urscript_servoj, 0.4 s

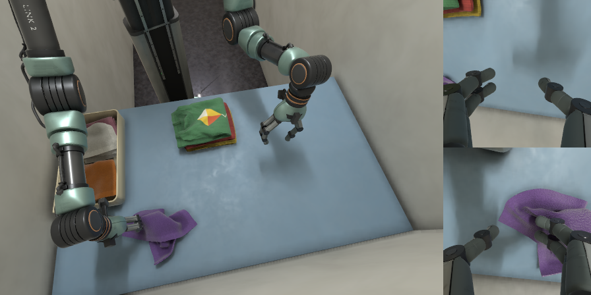R joints 31 18 54 16 -85 -95, 561 -400 54, 1 1 -100, 10 99 1, 51, tips 0 -35 145, 12 34 147, -12 33 147. L joints 20 -5 91 9 -100 -108, 555 152 157, 17 -24 -96, 39 91 -16, 61, tips 0 39 146, 12 -38 147, -12 -38 147. Torso joints 800. Base. Camera 729 -149 760, -35 20 -92, 49 87 0
servoj([0.5346, 0.3133, 0.9349, 0.2802, -1.4876, -1.6553]) # right
rq_move(153) # right
set_thumb([0.000, -0.035, 0.145]) # right
set_index([0.012, 0.034, 0.147]) # right
set_middle([-0.012, 0.033, 0.147]) # right
servoj([0.3467, -0.0843, 1.5831, 0.1597, -1.7465, -1.8887]) # left
rq_move(132) # left
set_thumb([0.000, 0.039, 0.146]) # left
set_index([0.012, -0.038, 0.147]) # left
set_middle([-0.012, -0.038, 0.147]) # left
set_torso([0.800])
set_base([0.000, 0.000, 0.0000])

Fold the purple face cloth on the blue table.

servoj([0.5695, 0.2924, 0.8223, 0.2608, -1.4132, -1.6157]) # right
rq_move(152) # right
set_index([0.012, 0.034, 0.146]) # right
servoj([0.3468, -0.0837, 1.5830, 0.1610, -1.7465, -1.8886]) # left
set_thumb([0.000, 0.040, 0.146]) # left
set_middle([-0.012, -0.039, 0.147]) # left
set_base([0.000, 0.000, 0.0001])
